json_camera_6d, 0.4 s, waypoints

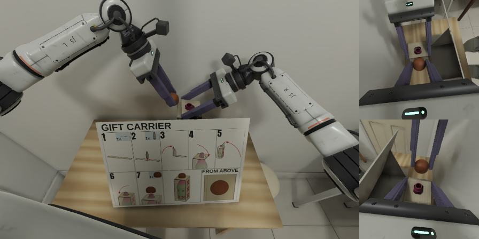R 21 -45 539, -80 40 45, 0 -75 66, 79. L -26 -75 504, 44 59 67, 0 75 -66, 44. Base. Head 15 49. Camera 577, 0 -66 -75
{"right": {"position": [0.021, -0.045, 0.539], "rotation": [-0.602, -0.527, -0.601, 0.002, -0.753, 0.658], "gripper": 0.079}, "left": {"position": [-0.026, -0.075, 0.504], "rotation": [0.899, -0.288, -0.331, -0.002, 0.751, -0.660], "gripper": 0.044}, "base": [0.000, 0.000, 0.000], "head": [0.259, 0.851]}

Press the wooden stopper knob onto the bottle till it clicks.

{"right": {"position": [0.021, -0.044, 0.541], "rotation": [-0.603, -0.526, -0.600, 0.002, -0.753, 0.658], "gripper": 0.076}, "left": {"position": [-0.010, -0.075, 0.505], "rotation": [0.897, -0.292, -0.331, 0.002, 0.753, -0.659], "gripper": 0.034}, "base": [0.000, 0.000, 0.000], "head": [0.256, 0.850]}
